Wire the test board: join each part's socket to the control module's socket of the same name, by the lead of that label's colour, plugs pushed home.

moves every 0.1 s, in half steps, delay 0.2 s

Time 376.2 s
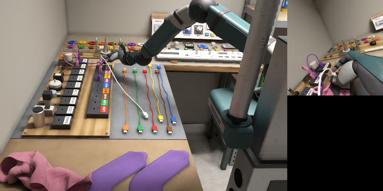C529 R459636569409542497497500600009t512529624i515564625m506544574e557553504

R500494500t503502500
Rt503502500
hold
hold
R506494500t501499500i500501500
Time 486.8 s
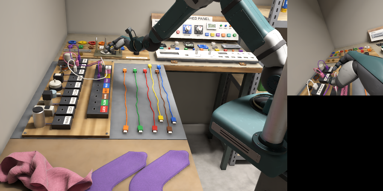C529 R471612552413549501498496600014t515527625i515567626m506544574e566528483

R523494417433514474500
R505504409429518469500
R502504406431522463500
R501502404435524458500
R500502402440528452500
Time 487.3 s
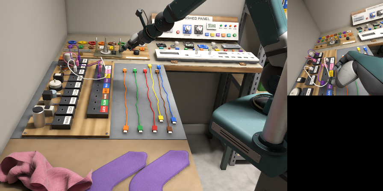C529 R485608534421560486516542589014t515526625i515567626m506544574e579514470

R497502399447530447500
R496502397453530441500
R496502397461530435500
R496504397470530430500
R496506397479528427500
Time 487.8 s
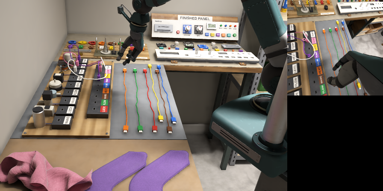C529 R487609507445577468560563549014t515527625i515567626m506544574e572517466

R498506401488524426500
R499504415495518434500
R500504436500512449500
R501502468500504470500
R501502491
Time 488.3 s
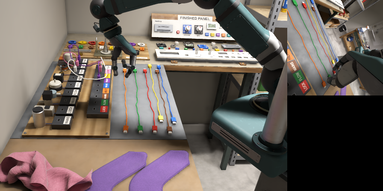C529 R488611479495593464597513521014t515526625i515567626m506544574e546538463

R501500502499500498500
R501500502
hold
hold
B500500493
B500500479
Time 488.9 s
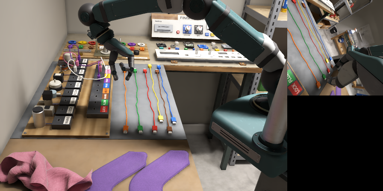C529 R488611476503593464598505520014t515526625i515567626m506544574e544541463

R501500502 B500500462
B500500449
R501500504 B500500439
R501500504 B500500432
B500500428
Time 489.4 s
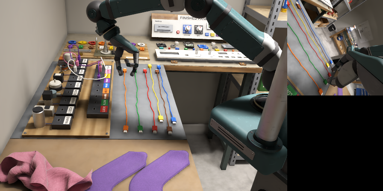C529 R493611489499593464599505510014t515526625i515567626m506544574e547541470

R503500501 B500500428
B500500431
B500500438
B500500448
B500500460
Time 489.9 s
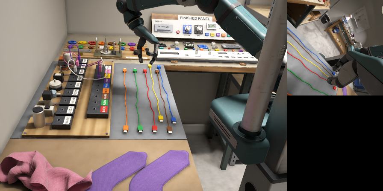C529 R513611520490593465599505484014t515526625i515567626m506544574e560541488

B500500475
R497500497 B499500489
B492500499
B479500501
B464500501
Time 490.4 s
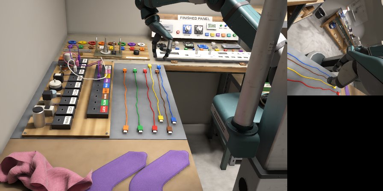C529 R526611533485593466596505471014t515526625i515567626m506544574e568541495

B452500500
B444500500
R499498498 B441500500
B443500500
B449500500
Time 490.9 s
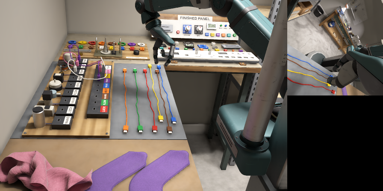C529 R527611510485593466596505472014t515526625i515567626m506544574e569541468

B459500500
B472500500
B486500500
B497500507
B501500522
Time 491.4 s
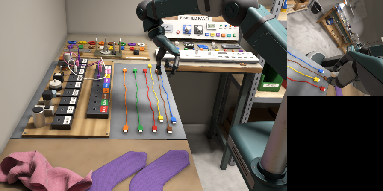C529 R528611487485593467596505472014t515526625i515567626m506544574e571541449

B501500540
R498500494 B500500554
B500500563
R497500499 B500500566
B500500565
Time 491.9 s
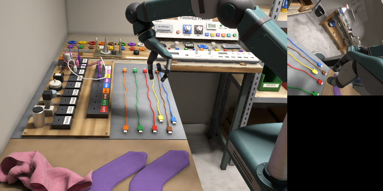C529 R518611477489593465598505482014t515526625i515567626m506544574e564541444

B500500558
B500500546
R503500501 B500500530
R503500503 B500500512
hold
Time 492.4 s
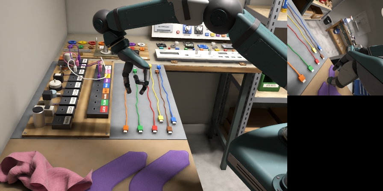C529 R500611451497593464600505504014t515526625i515567626m506544574e553541429

R502500506
hold
hold
hold
R491550510503504497500
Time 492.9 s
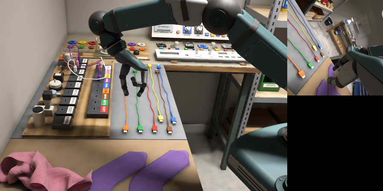C529 R499611449498593464600505506014t515526625i515567626m506544574e552541428

R481600518505510496500
R475622524506512493500
R478610521506512493500
R490568512
R498524505
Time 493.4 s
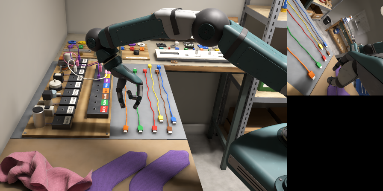C529 R496628452499594466600501500014t515526625i515567626m506544574e546552431

hold
hold
R498512501
R499524503
R500532506
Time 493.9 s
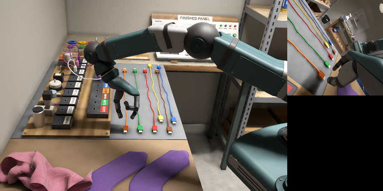C529 R494637454499595468600500497014t515526625i515567626m506544574e544560433

R500536506
R500534504
R499526503
R500520500500500500500
R500514500
